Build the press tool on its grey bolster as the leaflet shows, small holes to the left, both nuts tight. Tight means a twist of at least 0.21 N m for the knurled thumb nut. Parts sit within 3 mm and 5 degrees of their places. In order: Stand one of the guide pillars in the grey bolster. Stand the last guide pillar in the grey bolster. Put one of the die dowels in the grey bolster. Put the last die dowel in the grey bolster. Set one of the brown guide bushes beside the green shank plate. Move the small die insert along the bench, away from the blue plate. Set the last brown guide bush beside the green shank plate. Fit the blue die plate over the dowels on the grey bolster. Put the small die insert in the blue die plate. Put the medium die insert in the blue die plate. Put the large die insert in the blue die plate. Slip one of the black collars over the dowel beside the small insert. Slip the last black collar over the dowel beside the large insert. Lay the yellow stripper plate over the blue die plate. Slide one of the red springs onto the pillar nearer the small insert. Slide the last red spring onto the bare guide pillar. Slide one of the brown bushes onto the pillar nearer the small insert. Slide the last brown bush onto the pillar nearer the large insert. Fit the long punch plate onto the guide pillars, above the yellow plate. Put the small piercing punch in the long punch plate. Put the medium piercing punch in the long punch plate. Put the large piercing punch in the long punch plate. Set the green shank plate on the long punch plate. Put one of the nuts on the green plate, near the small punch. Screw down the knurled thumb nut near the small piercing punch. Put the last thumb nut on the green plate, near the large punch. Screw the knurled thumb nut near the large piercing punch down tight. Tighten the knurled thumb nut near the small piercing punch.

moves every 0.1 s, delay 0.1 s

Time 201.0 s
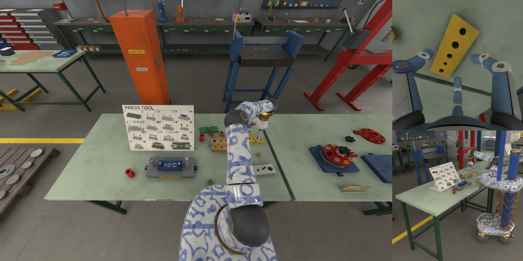C550 R599674390501600500514500599074t500439647i532519647m468519647e537592340 E500550

hold
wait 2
R498505500e498506502
R496511501500499500500
R497515501
R499516500
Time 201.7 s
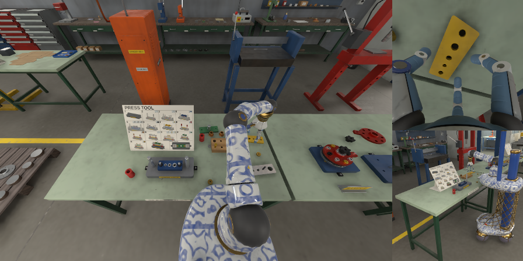C550 R598675391501600500514500599076t500437647i532519647m468519647e536593341 E500550

R500513500
R500510500
hold
Ri501501500
Rm499499499
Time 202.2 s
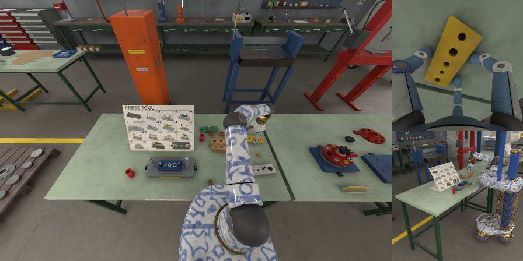C550 R598681391500600501513499599076t500437647i532519646m468519647e537596341 E500550

Ri502501501
Rt500508500i498499500m502498500
Rt500510500i497498501m504498501
R500503500499500500500t500510500
Rt500502500m504498500
Ri496498500m505498500
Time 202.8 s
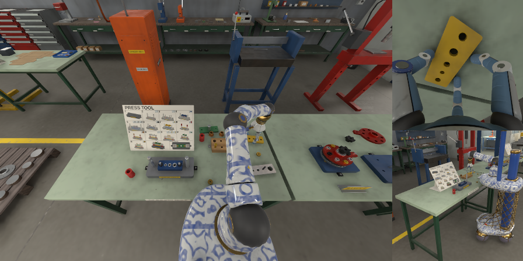C550 R598681391500600501513499599070t500444647i532518647m468518647e537596341 E500550

Ri495498500m505498500
Rm505498500
Rm505498500
Ri496498500m505497500
Ri496498500m505497500
Ri496498500m504497500
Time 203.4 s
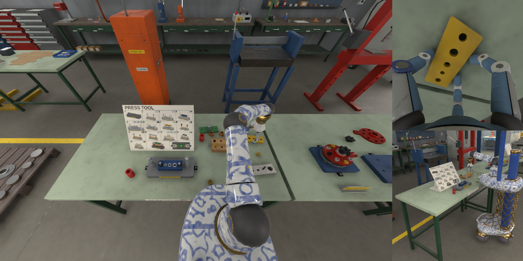C550 R598681391500600501513499599065t500444647i530517647m474515647e537596341 E500550

Ri496498500m505497500
Ri496498500
Ri496498500m505497500
Ri496498500
Ri496498500m505497500
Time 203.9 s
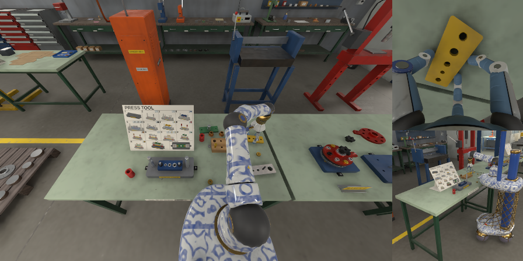C550 R598681391501600501513499599060t500443647i526515646m477514647e537596341 E500550

Ri496498500m505496500
Ri496498500
Ri496497500m506496499
Ri501500500
Ri501500500m506496499
Rm506496499
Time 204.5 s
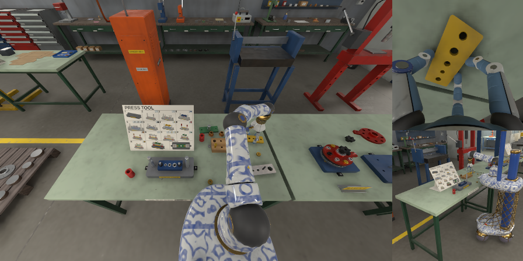C550 R598681391501600501513499599056t500443647i522513647m479513647e537596341 E500550

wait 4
Rm506496499
hold
hold
Rm506495499
Rt500506500i494496498m508495497
Rt500518498i482489491m520488489
Rt500528496i472483483m530482480
Rt500531495i474482482m529480479
Rt500531494i478482484m523480482
Rt500532494i485483488m515481487
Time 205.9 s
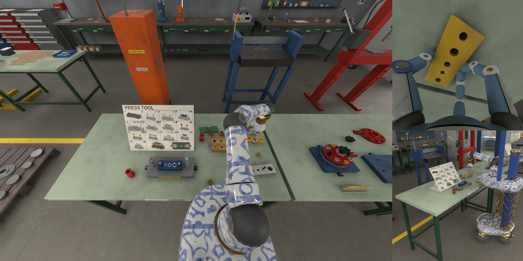C550 R598682391501600500513500599038t500446646i508511641m496511641e537596341 E500550

Rt500531494
hold
hold
R499499499
R499494499i486482487m514480486
R499486499
